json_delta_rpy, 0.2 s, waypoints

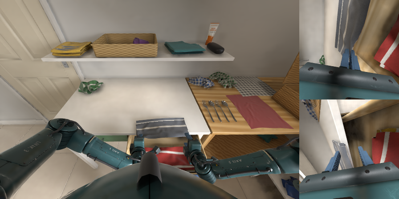R 400 -212 819, 86 0 -50, -50 -1 -86, 54. L 410 51 831, 87 2 -49, -49 -1 -87, 4. Base. Head 0 43. Camera 112 0 1403, 73 0 -68, 0 -100 0

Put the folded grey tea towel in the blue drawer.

{"right": {"position": {"x": 14.7, "y": 0.1, "z": 2.9}}, "left": {"grip": 0.00}, "base": {"forward": 0.2, "left": 0.0, "turn_left": 0.0}, "head": {"pan": 0.1, "tilt": -0.2}}
